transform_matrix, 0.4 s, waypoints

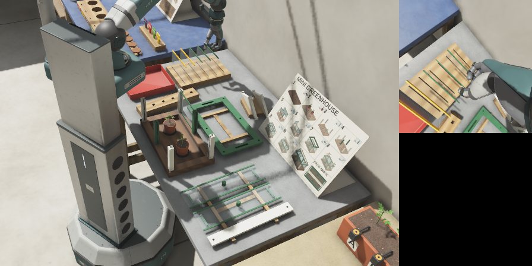R 610 -67 170, -55 25 -80, 73 -33 -61, 10, tips 15 41 123, 23 66 94, 5 68 99. Base. Camera -870 -1009 1233, 62 40 -68, 58 -82 5
matrix: 0.410 0.725 -0.553 0.610 0.912 -0.327 0.247 -0.067 -0.001 -0.606 -0.796 0.170; gripper: 0.010; thumb: 0.015 0.041 0.123; index: 0.023 0.066 0.094; middle: 0.005 0.068 0.099
base: 0.000 0.000 0.000

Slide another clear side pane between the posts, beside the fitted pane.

matrix: 0.439 0.719 -0.539 0.649 0.899 -0.348 0.267 -0.051 0.004 -0.601 -0.799 0.153; thumb: 0.016 0.042 0.124
